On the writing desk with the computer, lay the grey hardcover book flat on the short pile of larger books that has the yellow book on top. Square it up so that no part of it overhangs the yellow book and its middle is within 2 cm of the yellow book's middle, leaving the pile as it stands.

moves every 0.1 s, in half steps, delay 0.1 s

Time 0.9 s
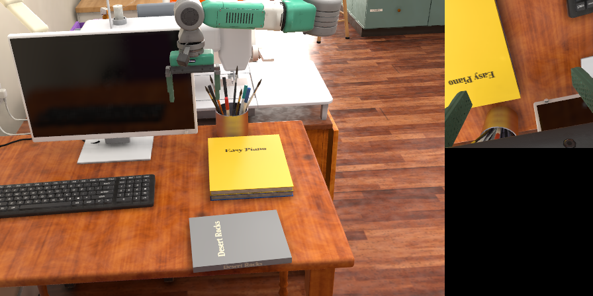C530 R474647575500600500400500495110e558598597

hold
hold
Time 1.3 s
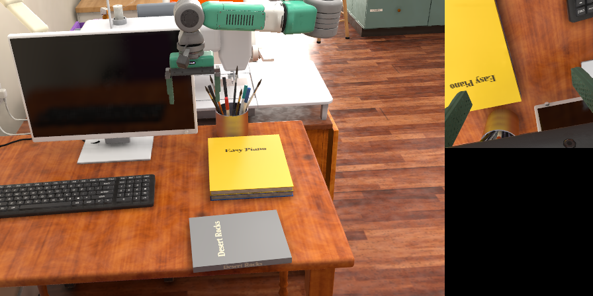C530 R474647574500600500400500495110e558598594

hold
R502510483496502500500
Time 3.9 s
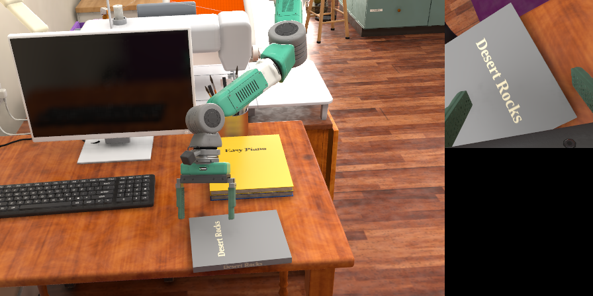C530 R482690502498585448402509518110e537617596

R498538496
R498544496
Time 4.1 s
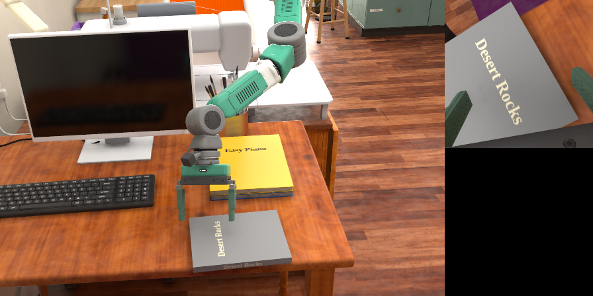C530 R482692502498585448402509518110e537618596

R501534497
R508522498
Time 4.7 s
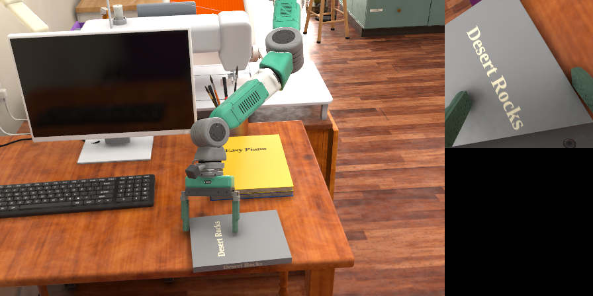C530 R484699502497585448402509519110e536623598

R544504519499514498500
R555504527500520500500
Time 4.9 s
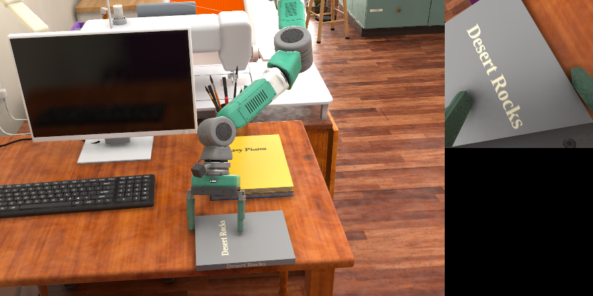C530 R488700503496585447403509522110e542622597

R564504529500522500500
R572504527502524499500e598496513
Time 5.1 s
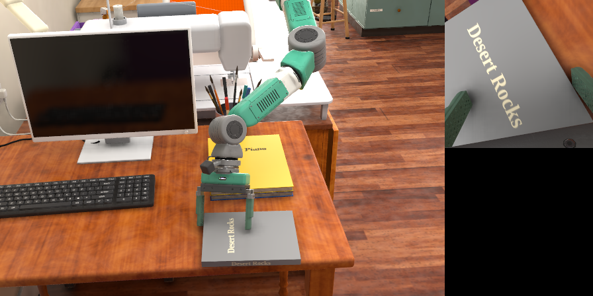C530 R493700506492585447405509529110e551622597

R573504526502524499500e594492518
R578504522503526501500e588492521
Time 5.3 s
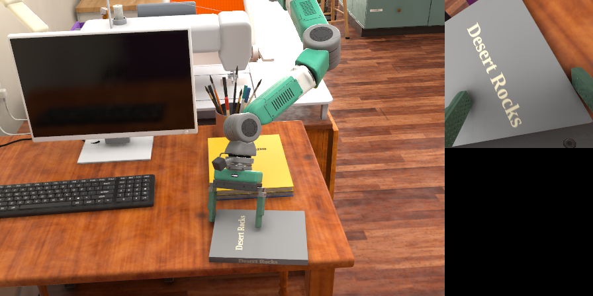C530 R500700509488585448408510537110e561622599

R579504521503526501500e584494525
R579504516503524501500e577494529
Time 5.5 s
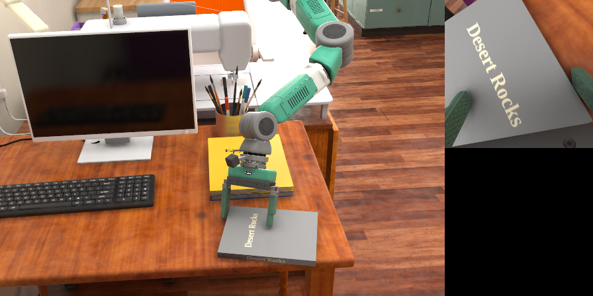C530 R507700511483585450411509546110e570621601

R581504515500524500500e570496528
R580504509500524500500e560496527
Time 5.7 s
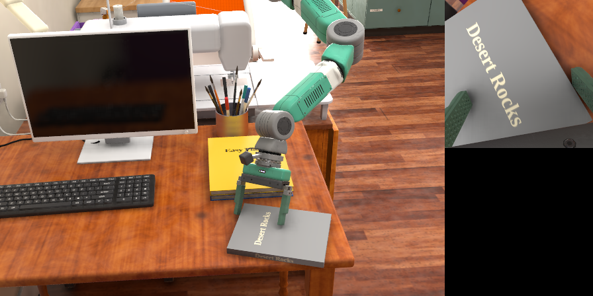C530 R515700513479585451416509553110e577620604

R582504506502524499500
R582504501503524501500
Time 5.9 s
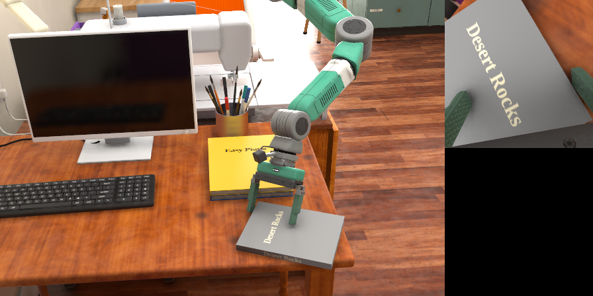C530 R522700514475585453421510560110e584620606

R581504499503524501500
R580504498503524501500
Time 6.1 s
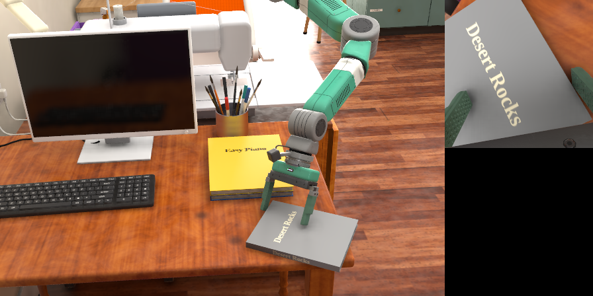C530 R530700514471585456426510567110e588620609

R577504495502524499500
R564504493502520499500
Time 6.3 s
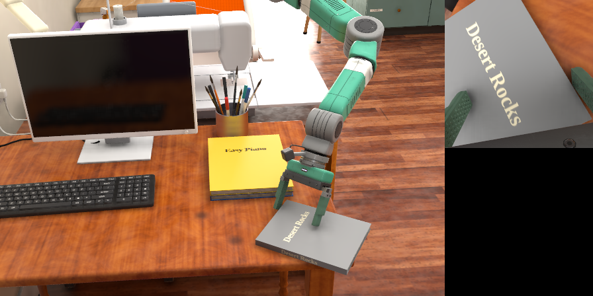C530 R537700514467585459432509573110e592621612

R548504492502514499500e503506505
R528504496
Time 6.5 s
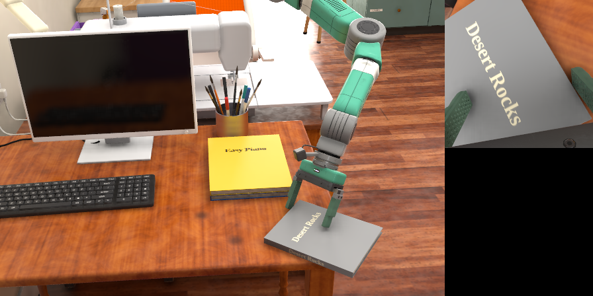C530 R543700513464585461438510578110e593623613

R515504499
hold
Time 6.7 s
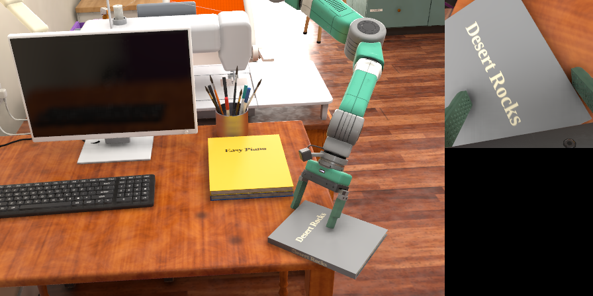C530 R545700513464585462439510579110e593623613

hold
R501484502
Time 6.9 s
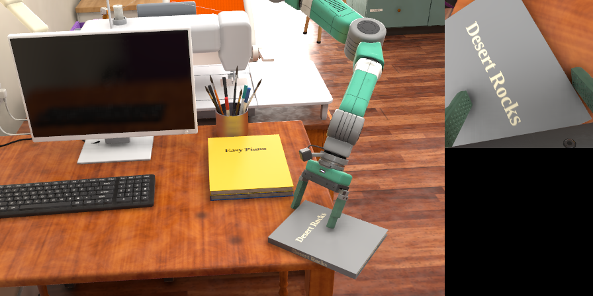C530 R545700513464585462439510579110e593623613

R502462504499500498500
R514446501488502495500
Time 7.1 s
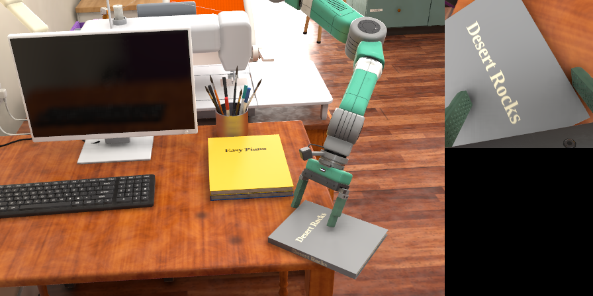C530 R545698513464585462439510579110e594623613

R532448501476502490500e551462527
R548460501467504486500
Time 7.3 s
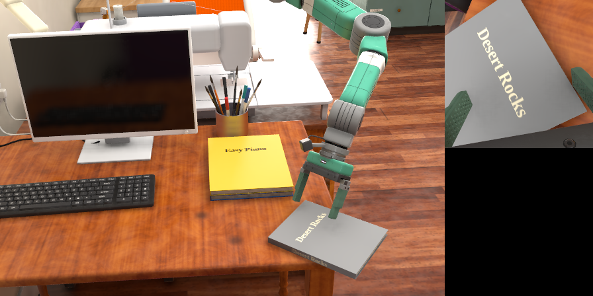C530 R547692513466584458440515578110e597620615

R554470503465506485500
R555482505465508485500
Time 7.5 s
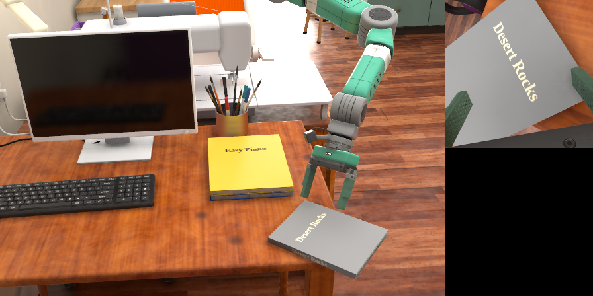C530 R552689513470580449442527577110e602616618

R556490506465510485500
R550498505464512483500
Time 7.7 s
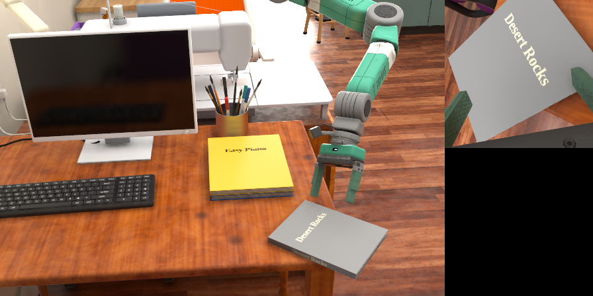C530 R558687514472575440446540574110e607615623

R548502504465512482500
R543506504465514482500
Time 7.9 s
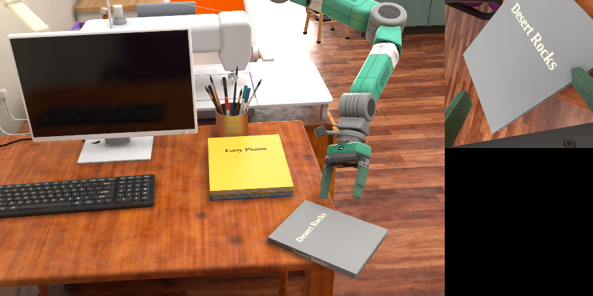C530 R563687515474569432452552571110e611617628

R539506504466516484500
R533508503466516484500
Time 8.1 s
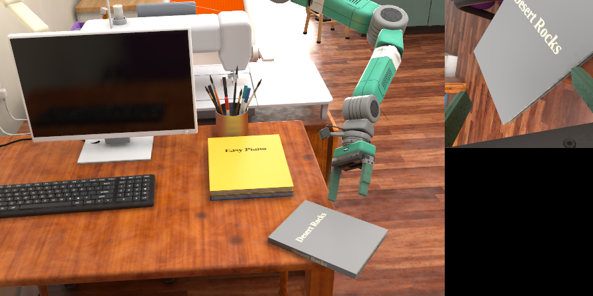C530 R567687515475562426459562567110e613620632

R529510498468516483500
R523512497468518483500
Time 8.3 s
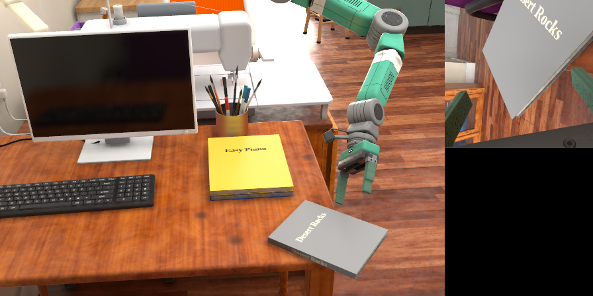C530 R570688515474555421467572561110e615624636

R518510495468520483500
R512508493471522484500
